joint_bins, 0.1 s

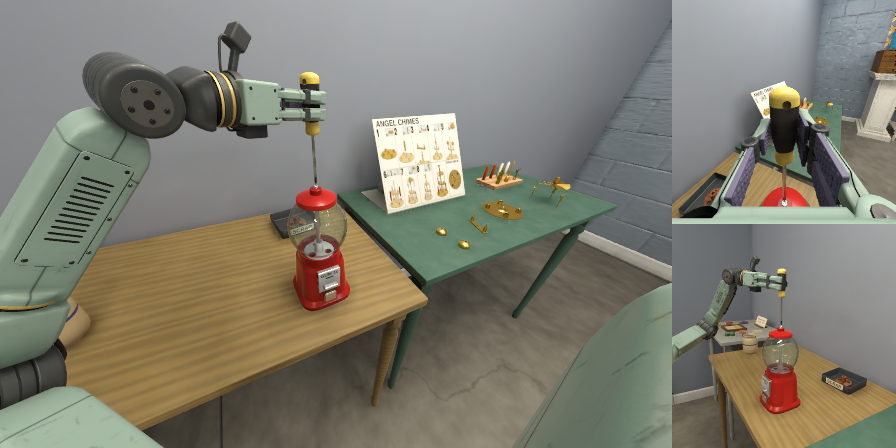R joints -40 93 38 111 76 53 -9, 636 -258 480, 28 -95 -10, -96 -28 -1, 31. Torso joints 620. Base. Camera 230 -49 523, 70 -46 -55, -55 -83 0

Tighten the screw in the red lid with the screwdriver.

120 137 131 136 145 124 103 40 128 128 128 128
